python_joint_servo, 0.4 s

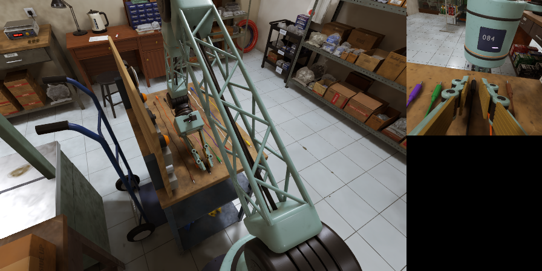R joints 5 59 105 -4 77 -1, 488 -64 876, -87 0 -49, 0 100 0, 24. Torso joints 155. Camera 51 173 1585, 61 -31 -73, -46 -89 0
arm.servo_j([0.083, 1.025, 1.831, -0.078, 1.338, -0.020])
arm.gripper.move(0.024)
torso.move(0.155)

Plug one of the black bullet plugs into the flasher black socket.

arm.servo_j([0.083, 1.026, 1.831, -0.078, 1.335, -0.021])
arm.gripper.move(0.000)
